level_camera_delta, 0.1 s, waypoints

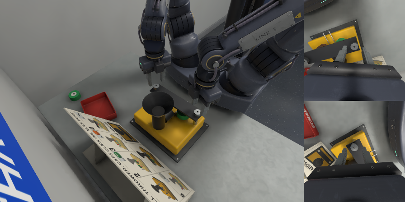R -9 495 530, 0 100 0, 92 0 40, 44. L 141 495 386, 0 100 0, 40 0 -92, 44. Base. Camera 676, -4 76 65, 100 5 0

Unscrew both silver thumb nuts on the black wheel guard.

R500521500500500500500 L501521500500499500500 B501501500
